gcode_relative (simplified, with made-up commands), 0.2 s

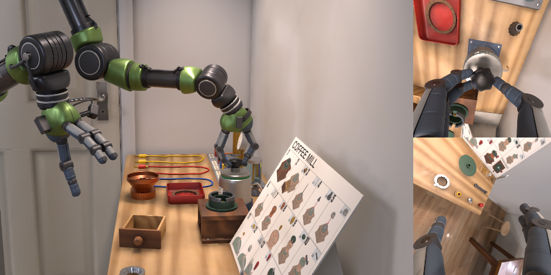R 448 -369 254, 59 -25 -77, 64 -45 63, 126, tips 0 -75 146, 12 74 147, -12 74 147. L 636 187 139, 0 0 -100, 93 37 0, 31, tips 0 26 144, 12 -24 146, -12 -20 146. Base. Camera 863 -1294 551, -20 95 -22, 98 21 1

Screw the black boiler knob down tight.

T2 G91 G1 X0.1 Y-0.2 Z1.0 A0.0 B0.0 C0.0 S23.3
T2 M100 (thumb) 0.0 30.2 12.6
T2 M100 (index) 0.0 -27.7 10.2
T2 M100 (middle) 0.0 -20.9 8.0
